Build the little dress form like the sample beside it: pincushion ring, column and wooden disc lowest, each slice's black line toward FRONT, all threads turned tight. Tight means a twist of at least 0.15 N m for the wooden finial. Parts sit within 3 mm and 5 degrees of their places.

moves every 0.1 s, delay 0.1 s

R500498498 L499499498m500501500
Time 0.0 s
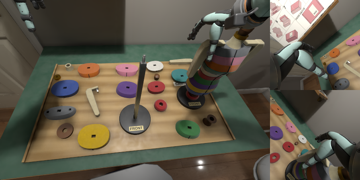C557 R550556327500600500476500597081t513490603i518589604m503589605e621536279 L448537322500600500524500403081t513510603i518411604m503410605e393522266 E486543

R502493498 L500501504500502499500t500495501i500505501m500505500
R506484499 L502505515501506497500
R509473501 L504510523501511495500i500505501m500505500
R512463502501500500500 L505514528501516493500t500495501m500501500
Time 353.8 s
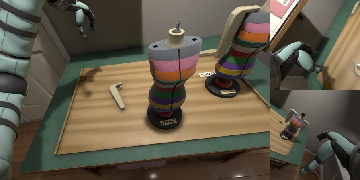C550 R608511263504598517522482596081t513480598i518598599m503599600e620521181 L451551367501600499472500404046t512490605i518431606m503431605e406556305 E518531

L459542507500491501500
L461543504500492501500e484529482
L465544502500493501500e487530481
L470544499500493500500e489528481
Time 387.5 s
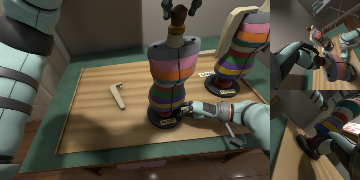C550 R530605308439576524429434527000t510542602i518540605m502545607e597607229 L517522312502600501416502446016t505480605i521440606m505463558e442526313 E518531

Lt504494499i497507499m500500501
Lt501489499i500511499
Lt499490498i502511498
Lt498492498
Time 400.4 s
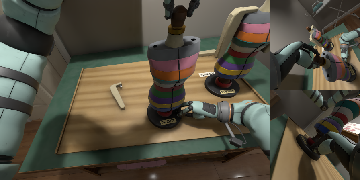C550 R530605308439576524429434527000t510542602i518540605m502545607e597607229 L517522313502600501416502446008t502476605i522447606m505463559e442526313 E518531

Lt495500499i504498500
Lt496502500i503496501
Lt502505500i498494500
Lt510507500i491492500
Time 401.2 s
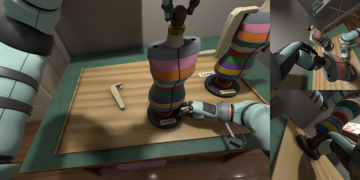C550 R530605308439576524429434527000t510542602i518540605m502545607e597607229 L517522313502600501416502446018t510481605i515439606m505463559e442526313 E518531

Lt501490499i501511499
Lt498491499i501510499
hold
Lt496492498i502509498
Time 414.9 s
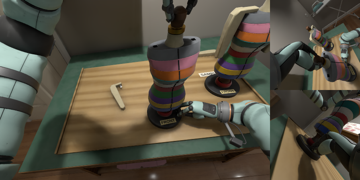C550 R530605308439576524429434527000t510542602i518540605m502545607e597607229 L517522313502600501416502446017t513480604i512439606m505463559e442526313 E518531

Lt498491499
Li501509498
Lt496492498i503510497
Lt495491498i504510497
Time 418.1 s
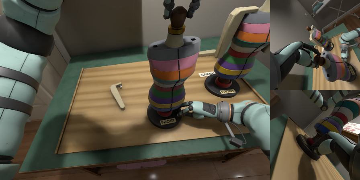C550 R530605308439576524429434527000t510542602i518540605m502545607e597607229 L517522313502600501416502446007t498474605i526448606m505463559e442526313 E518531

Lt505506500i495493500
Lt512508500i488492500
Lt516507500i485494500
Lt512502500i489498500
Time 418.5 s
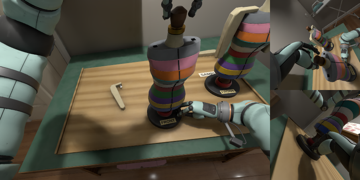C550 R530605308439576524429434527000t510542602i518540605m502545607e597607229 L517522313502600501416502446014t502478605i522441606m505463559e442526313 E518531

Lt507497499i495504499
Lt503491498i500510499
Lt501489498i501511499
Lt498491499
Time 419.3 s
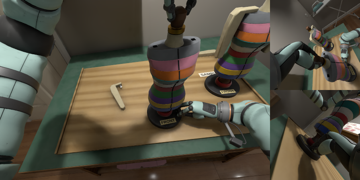C550 R530605308439575524429434527000t510542602i518540605m502545607e597607229 L517522313502600501416502446013t511478604i514442606m505463559e442526313 E518531

Lt495488498i505511498
Lt496487499i504511498
Li502511498
Lt500487499i501511498
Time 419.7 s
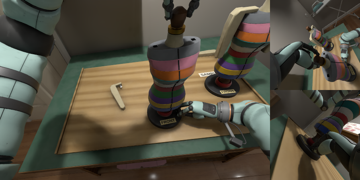C550 R530605308439576524429434527000t510542602i518540605m502545607e597607229 L517522312502600501416502446008t502475605i523447606m505463559e442526313 E518531

Lt496497500i503501500
Lt495500499i505498499
Lt496502500i503496500
Lt502505500i498494500
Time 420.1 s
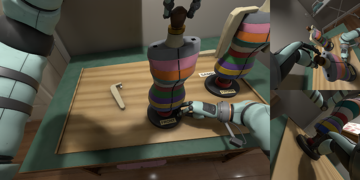C550 R530605308439576524429434527000t510542602i518540605m502545607e597607229 L517522313502600501416502446006t497474605i528448605m505463559e442526313 E518531

Lt510507500i491492500
Lt515507500i485493500
Lt514504499i487496500
Lt509499499i493502500
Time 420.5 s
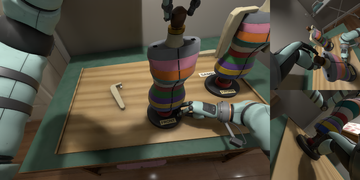C550 R530605308439576524429434527000t510542602i518540605m502545607e597607229 L517522313502600501416502446017t508481605i517439606m505463559e442526313 E518531

Lt504493498i498508499
Lt501490498i501511498
Lt498491498i501510498
Lt498492499
Lt497492499i503509498
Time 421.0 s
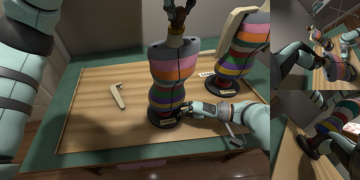C550 R530605308439575524429434527000t510542602i518540605m502545607e597607229 L517522313502600501416502446013t513478604i512442605m505463559e442526313 E518531

L499500501t496491499i504510498
Lt495490498i505510498
Lt495489498i505511498
Lt495488499i504512498
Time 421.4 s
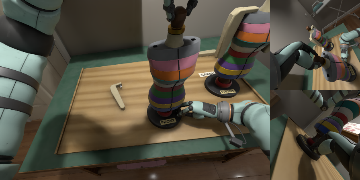C550 R530605308439576524429434527000t510542602i518540605m502545607e597607229 L517522312502600501416502446012t509477604i517443606m505463559e442526313 E518531

Lt497487499i503512498
hold
Lt497496500i503502500
Lt496499500i504499500
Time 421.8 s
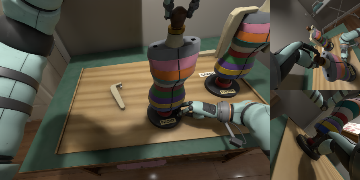C550 R530605308439576524429434527000t510542602i518540605m502545607e597607229 L517522312502600501416502446006t500474605i524448606m505463559e442526313 E518531

Lt495501500i504497500
Lt500503499i501495499
Lt507506500i494493500
Lt514508500i487492500
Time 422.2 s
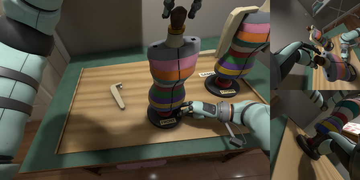C550 R530605308439575524429434527000t510542602i518540605m502545607e597607229 L517522313502600501416502446008t496475604i528446606m505463559e442527313 E518531

Lt515507499i485494500
Lt511502499i490499500
Lt505495499i496506499
Lt502490499i500511499
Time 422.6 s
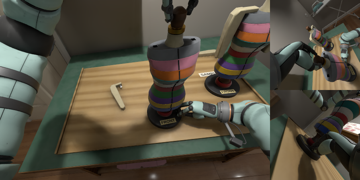C550 R530605308439576524429434527000t510542602i518540605m502545607e597607229 L517522312502600501416502446019t512482604i513438606m505463559e442527313 E518531

Lt501489499i501511499
Lt498492498i501510498
Lt497492498i502510498
Lt496492498i504510497
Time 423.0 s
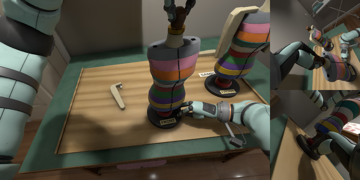C550 R530605308439575524429434527000t510542602i518540605m502545607e597607229 L517522312502600501416502446013t513478604i512442606m505463559e442526313 E518531

Lt495491498i505510497
Lt495489499i506511498
Lt495488499
Lt496487499i503511498
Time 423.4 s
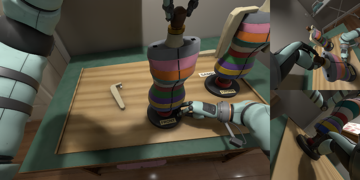C550 R530605308439575524429434527000t510542602i518540605m502545607e597607229 L517522312502600501416502446011t506477605i519444606m505463559e442527313 E518531

Lt498487499i501511498
Li500511497
Lt496498499i504501499
Lt495501499i505498500
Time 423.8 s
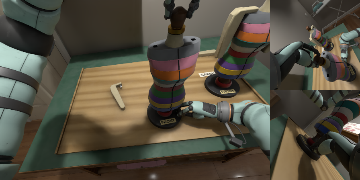C550 R530605308439576524429434527000t510542602i518540605m502545607e597607229 L517522312502600501416502446005t499473605i524449606m505463559e442526313 E518531

Lt497502499i503496500
L500500501t504506500i497493500
Lt511508500i489492500
Lt516507500i485493500
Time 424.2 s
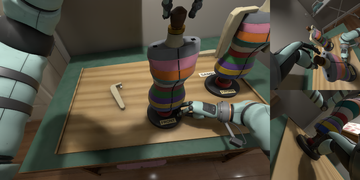C550 R530605308439575524429434527000t510542602i518540605m502545607e597607229 L517522313502600501416502446011t499477604i526443605m505463559e442527313 E518531

Lt513503500i488497500
Lt508498500i494503500
Lt503492499i499509499
Lt501489498i501512498
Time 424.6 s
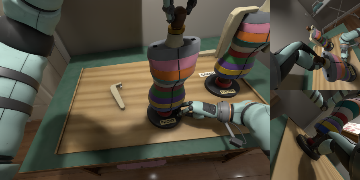C550 R530605308439576524429434527000t510542602i518540605m502545607e597607229 L517522312502600501416502446018t513481604i512439606m505463559e442527313 E518531

Lt498491498
Li502509498
Lt496491498i503509498
Lt495491498i504510498
Lt495490498i505510498
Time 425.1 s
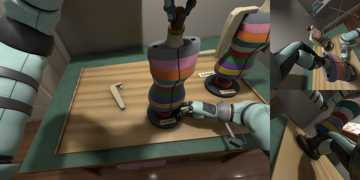C550 R530605308439575524429434527000t510542602i518540605m502545607e597607229 L517522312502600501416502446013t512478604i513442606m505463559e442527313 E518531

Lt495489499i505511498
Lt496487499i504511498
Lt497487499i503511498
Lt499487499i501511498
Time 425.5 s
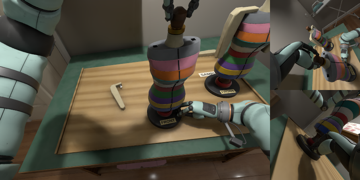C550 R530605308439576524429434527000t510542602i518540605m502545607e597607229 L517522312502600501416502446010t504476605i521446606m505463559e442527313 E518531

Lt496496500i503501500
Lt495499499i504498500
Lt496501499i504496500
Lt501504500i500494500
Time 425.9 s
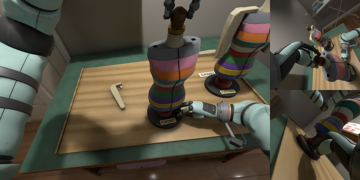C550 R530605308439576524429434527000t510542602i518540605m502545607e597607229 L517522313502600501416502446006t497474605i526448606m505463559e442527313 E518531

Lt508507500i492492500
Lt515508500i486493500
Lt515506500i486495500
Lt510500499i492501499
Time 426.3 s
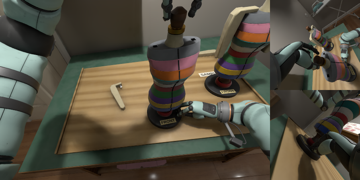C550 R530605308439576524429434527000t510542602i518540605m502545607e597607229 L517522312502600501416502446016t504479605i520440606m505463559e442527313 E518531

Lt505494499i498507499
Lt502489498i501511498
Lt499490499i501510499
Lt498492498
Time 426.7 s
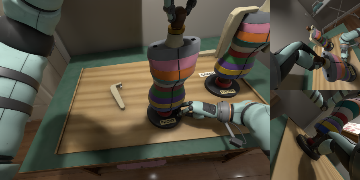C550 R530605308439575524429434527000t510542602i518540605m502545607e597607229 L517522312502600501416502446013t514478604i513442605m505463559e442527313 E518531

Lt497492498i502509498
Lt496491498i503510498
Lt495490498i505510497
Lt495489499i505511498
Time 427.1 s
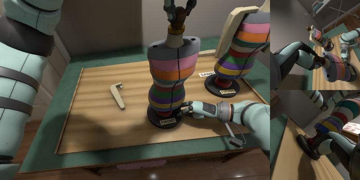C550 R530605308439575524429434527000t510542602i518540605m502545607e597607229 L517522312502600501416502446013t511478604i514443606m505463559e442527313 E518531

Lt495488499i504511498
Lt497487499i503511498
Lt498487498i501511497
Lt496495499i504502499
